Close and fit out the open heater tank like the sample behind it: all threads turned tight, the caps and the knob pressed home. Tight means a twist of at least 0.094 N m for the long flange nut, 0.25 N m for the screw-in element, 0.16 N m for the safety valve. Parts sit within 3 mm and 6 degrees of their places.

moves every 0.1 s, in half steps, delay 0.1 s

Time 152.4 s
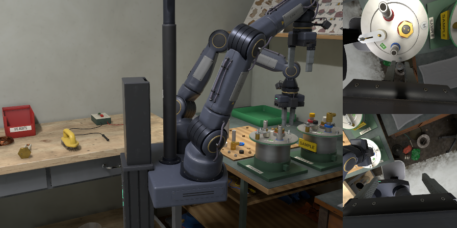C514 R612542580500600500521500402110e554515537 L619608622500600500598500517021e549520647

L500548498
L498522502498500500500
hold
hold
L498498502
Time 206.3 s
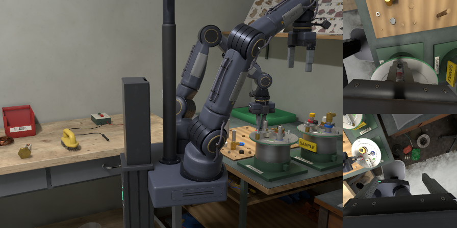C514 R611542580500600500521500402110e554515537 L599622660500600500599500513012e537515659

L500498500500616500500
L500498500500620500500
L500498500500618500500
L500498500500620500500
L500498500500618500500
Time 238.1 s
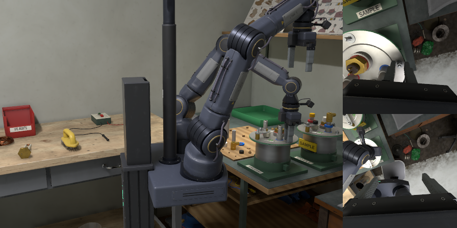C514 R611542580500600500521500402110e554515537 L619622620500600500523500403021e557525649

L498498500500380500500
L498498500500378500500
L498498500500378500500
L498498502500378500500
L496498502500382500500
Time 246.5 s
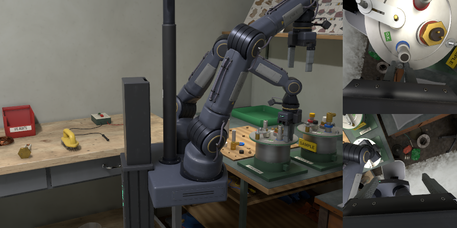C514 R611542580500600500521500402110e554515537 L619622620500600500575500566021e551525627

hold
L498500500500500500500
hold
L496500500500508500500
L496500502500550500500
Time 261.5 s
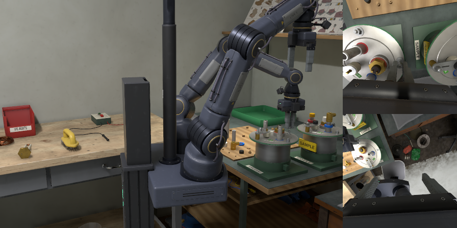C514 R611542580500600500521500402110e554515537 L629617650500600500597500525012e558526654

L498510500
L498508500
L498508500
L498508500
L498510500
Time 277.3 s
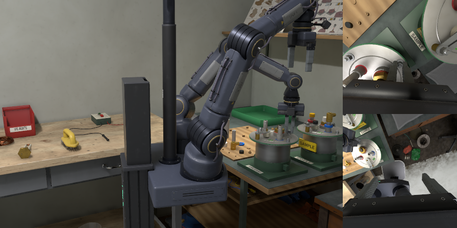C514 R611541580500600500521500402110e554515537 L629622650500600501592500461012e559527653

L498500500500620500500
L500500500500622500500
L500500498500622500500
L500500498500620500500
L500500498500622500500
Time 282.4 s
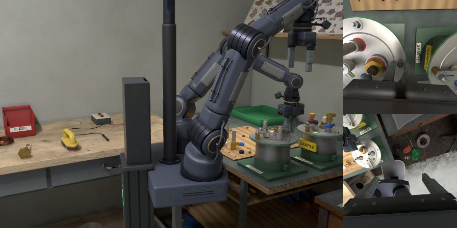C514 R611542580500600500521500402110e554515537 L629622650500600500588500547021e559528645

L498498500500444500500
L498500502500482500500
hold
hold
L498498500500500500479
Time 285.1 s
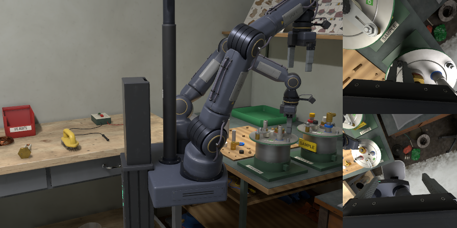C514 R611542580500600500521500402110e554515537 L629622650500600500453500412012e560530668

L498498496498620500500
L498498496498622500500
L498498496500622500500
L498500496500618500500
L498500496498618500500
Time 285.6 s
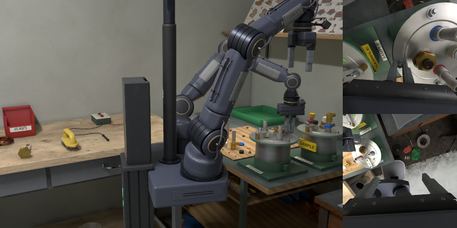C514 R611542580500600500521500402110e554515537 L629622651500600500400500501012e561534675

L498500496498620500500
L496500496498620500500
L496498496498602500500
L496498496500556500500
hold
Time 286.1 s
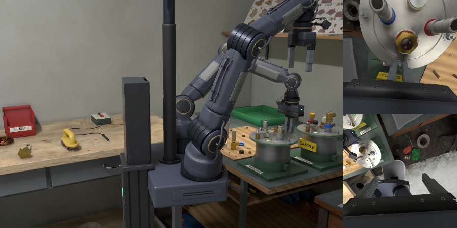C514 R611542580500600500521500402110e554515536 L629622650500600500444500583012e562538682

hold
L496498496498500500510
L496498496498500500509
hold
hold
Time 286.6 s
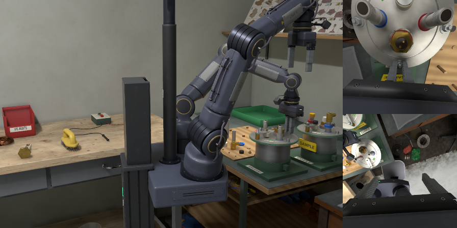C514 R611542580500600500521500402110e554515536 L629622650500600500458500591012e562538682

hold
L498500500
L498500502500496500500
L498500502500460500500
L498500500500414500500
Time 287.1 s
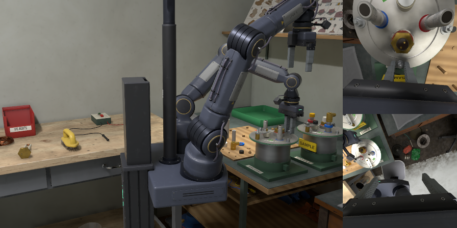C514 R611542580500600500521500402110e554515536 L629622650500600499457501590021e562538682

L498498498500386500500
L498498498500378500500
L498498500500380500500
L498498502500380500500
L498498500500380500500
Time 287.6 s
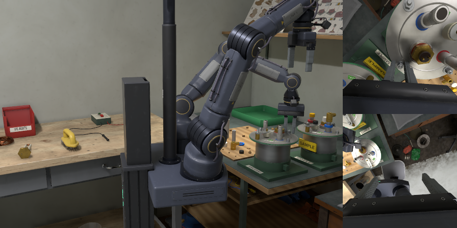C514 R611542580500600500521500402110e554515537 L629622650500600500402500518021e561534676

L498498500500380500500
L498498500500380500500
L498498500500380500500
L498498500498378500500
L498500500500380500500
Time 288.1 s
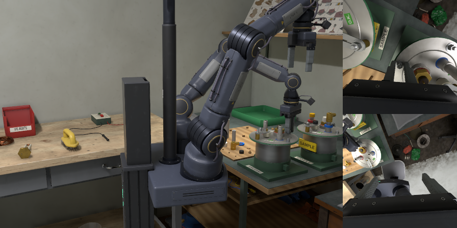C514 R611542580500600500521500402110e554515537 L629622650501600500439500421021e560530668

L496500500500382500500
L498498500500380500500
L498498502500380500500
L498498500500380500500
L496500500500380500500
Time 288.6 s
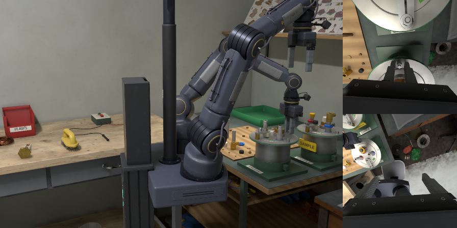C514 R611542580500600500521500402110e554515537 L629622650500600500542500409021e560528660

L498498500500380500500
L498498500500378500500
L498498500500380500500
L496500500500378500500
L498498500500382500500
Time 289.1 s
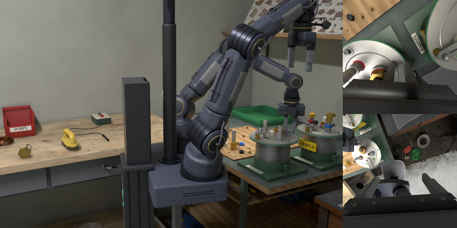C514 R611542580500600500521500402110e554515537 L629622650500600500600500496021e560528650

L498498500500380500500
L498500502500384500500e501506470
L498500500500422498500
L496500500500468500500
hold
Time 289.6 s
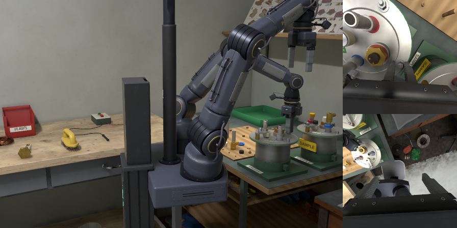C514 R611542580500600500521500402110e554515537 L629622650500600500559500581021e560528642

L498498502
L498498502500500498479
hold
L498498500
hold
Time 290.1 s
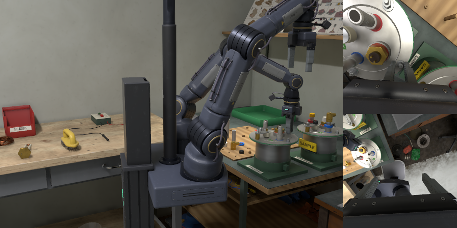C514 R611542580500600500521500402110e554515537 L629622650500600500556500583021e559528642

hold
hold
L496498498500504502500
L496500498500540502500
L496500498500584500500
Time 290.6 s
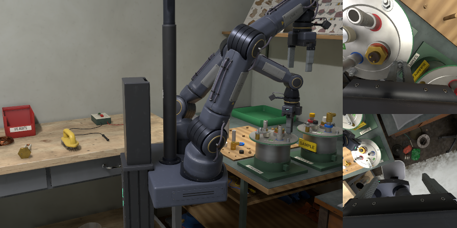C514 R611542580500600500521500402110e554515537 L629622650500600500557500582012e560528642

L496500500500610500500
L496500500500620500500
L498500500500620500500
L498500500500618500500
L498500500500618500500
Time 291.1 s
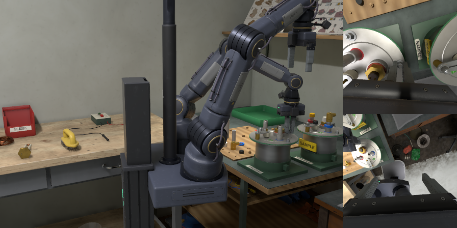C514 R611542580500600500521500402110e554515537 L629622650500600501600500505012e559528650

L498500500500620500500
L498500498500618502500
L498500498500616502500
L498500498500618500500
L498500498498618500500
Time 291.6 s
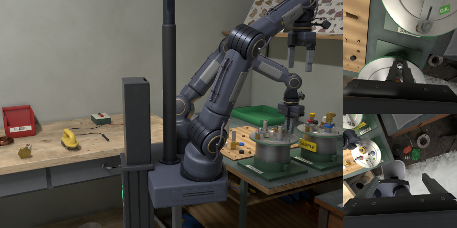C514 R611542580500600500521500402110e554515537 L629622650500600501552501415012e559528660

L498500498498618500500
L498500498500618500500
L498500498500616500500
L498500498500618500500
L498500496500618500500
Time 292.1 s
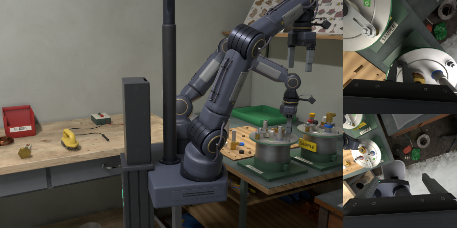C514 R611542580500600500521500402110e554515537 L629622650501600500450501413012e560530668

L498500496500618500500
L498500496500616500500
L498500496500618500500
L498500496500618500500
L498500496500616502500
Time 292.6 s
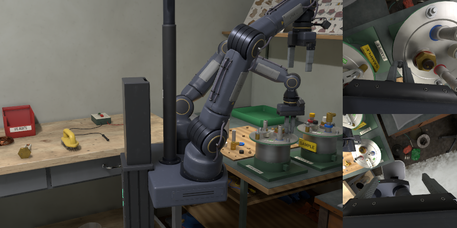C514 R611542580500600500521500402110e554515537 L629622650501600500400501502012e561534676

L498500496500596502500
L496500496498568500500
L496498496498552500500
L496498496498548500500
L496498496500548500500
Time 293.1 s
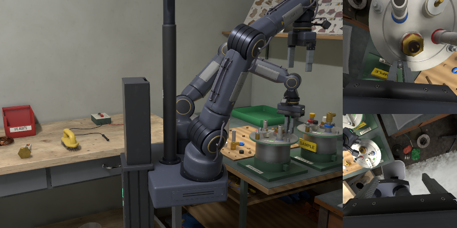C514 R611542580500600500521500402110e554515537 L629622650500600500430500571012e562537681

L496498496500548500500
L496498496500534500500
hold
hold
L496498498498502502513
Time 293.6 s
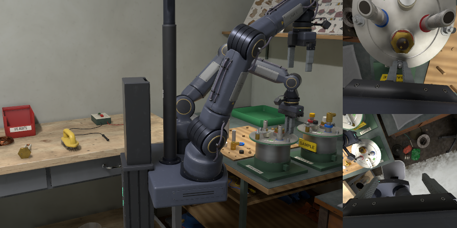C514 R611541580500600500521500402110e554515537 L629622650500600500455500589013e562538682

hold
hold
L498498498500500500500
hold
hold
hold
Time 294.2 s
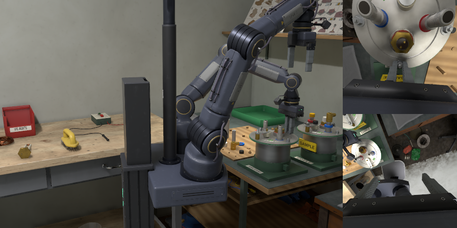C514 R611541580500600500521500402110e554515537 L629622650500600500456500590013e562539682

hold
hold
hold
L494482503500496500500
L485462509500486500500
L464450525500460500500
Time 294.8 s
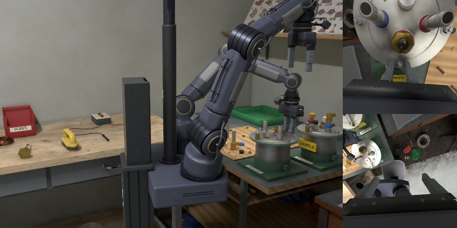C514 R611542580500600500521500402110e554515537 L629621650500600500455500589026e562538682

L444452543500434500500
L431468554500420500500
L427484560500412500500
L424498562500410500500
L425506560500410500500
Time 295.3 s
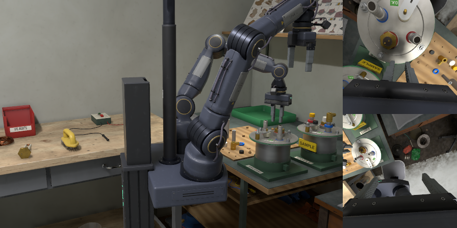C514 R611542580500600500521500402110e554515537 L615612661500600499413501550026e545527685

L425514560500410502500
L423518560500408502500
L425522558500410502500
L423526560500408500500
L425530560500408500500
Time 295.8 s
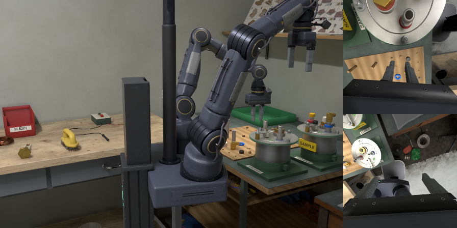C514 R611542580500600500521500402110e554515537 L596616677500600499404500471026e528520686

L425534560500410500500
L425540560500410502500
L425544560500410502500
L427548558500412502500
L423554560502410500500
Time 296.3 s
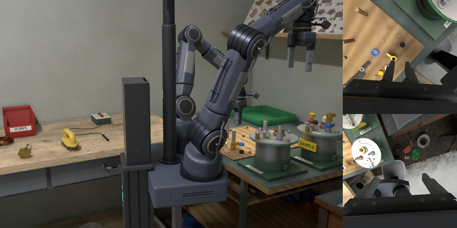C514 R611541580500600500521500402110e555515537 L577626693500600499457500410026e517517685

L423564558502410500500
L429572554500416500500
L442578545500430502500
L457576534500448500500
L474562518500470500500
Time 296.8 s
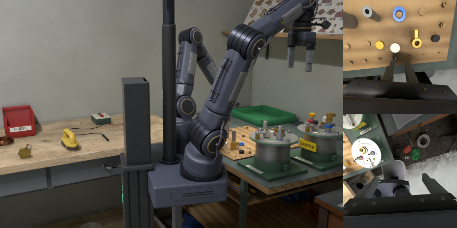C514 R611541580500600500521500402110e555515537 L558644708500600500532500405026e520520689

L487544507
L496520502502498500500
L498506500
hold
L500498498500500500500
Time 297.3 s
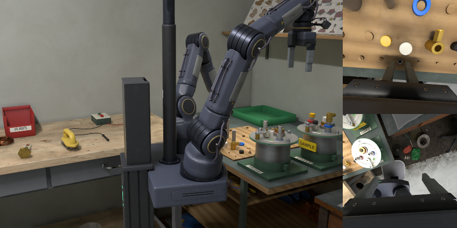C514 R611542580500600500521500402110e555515537 L555654711500600500545500411026e527524694

L500500498
L500512498
L500524498500498500500
L498524500
L498518500
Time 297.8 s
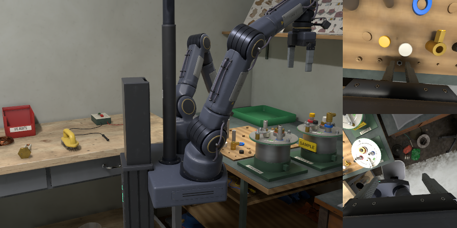C514 R611542580500600500521500402110e555515537 L555657710500600500546500411026e529526696

L498508498
L498502498
hold
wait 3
L500498496
hold
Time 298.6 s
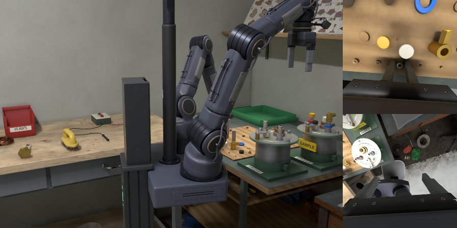C514 R611541580500600500521500402110e555515537 L555660710500600500546500411026e531527697

hold
hold
L498500500500500500475
hold
hold
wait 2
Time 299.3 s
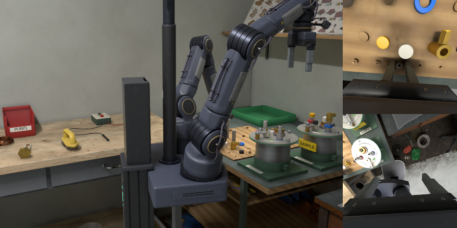C514 R611542580500600500521500402110e555515537 L555660710500600500546500411020e532528697

hold
hold
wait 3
L500478496
L505454492500498500500
L522424478500488500500
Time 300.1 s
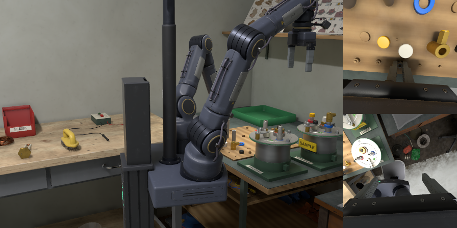C514 R611542580500600500521500402110e555515537 L556657710500600500546500411012e531527696

L537406461500478500500
L551402444500468500500
L558408433500462500500
L563414423500458500500
L561420417500456500500
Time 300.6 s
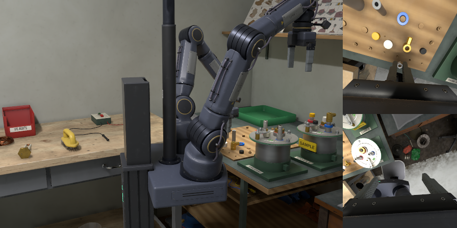C514 R611542580500600500521500402110e555515537 L567634697500600500567500426012e519517684

L560424409498452500500
L554430404498452500500
L549436400500450500500
L543438391500448498500
L536444387500448498500
